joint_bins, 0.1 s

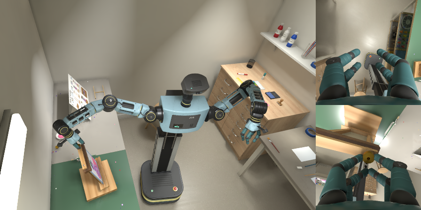R joints 28 112 -52 54 124 -104 93, 188 -684 420, -13 31 -94, -82 -57 -8, 20, tips 18 -18 130, 19 19 130, -19 6 127, -19 -6 127. L joints 32 131 4 119 -46 87 -51, 339 335 612, 31 0 -95, 26 -96 9, 36, tips 19 26 131, 19 -26 131, -19 -26 131, -19 26 131. Torso joints 853. Base. Camera 998 -429 1589, -69 18 -70, 13 98 12

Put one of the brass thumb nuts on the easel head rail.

122 130 128 128 136 131 162 12 128 128 128 128 128 128 128 128 128 128 128 128 128 128 128 128 128 128 128 83 128 128 128 128 128 128 128 128 128 128 128 128 128 128 128 128
